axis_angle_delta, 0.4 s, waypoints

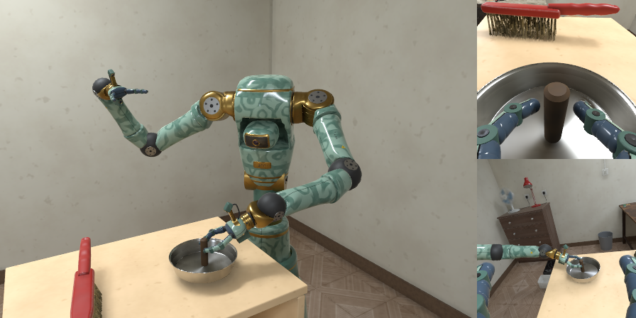R 284 -345 360, 54 84 -7, 82 -54 -17, 83, tips 0 -50 96, 0 49 97. L 532 -40 61, 55 -75 -38, -81 -59 0, 23, tips 0 17 97, 0 -17 97. Camera 1204 213 449, -93 -25 -26, -25 97 -1

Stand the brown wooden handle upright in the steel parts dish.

right position: 0.0 0.1 0.0; rotation: -0.66 -0.75 -0.02 0.1
left position: -0.4 0.6 0.5; gripper: 3.2; thumb: 0.0 0.5 0.0; index: 0.0 -0.5 0.0
